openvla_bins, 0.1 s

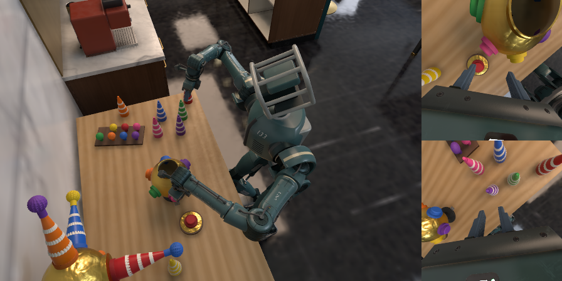R -117 -219 1472, -23 63 74, 29 -69 67, 29. L -114 214 1215, -5 41 91, 61 -71 35, 68. Base. Camera 1334, -1 -59 -81

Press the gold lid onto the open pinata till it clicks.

128 128 128 128 128 128 68 133 145 136 118 126 117 158 128 128 128
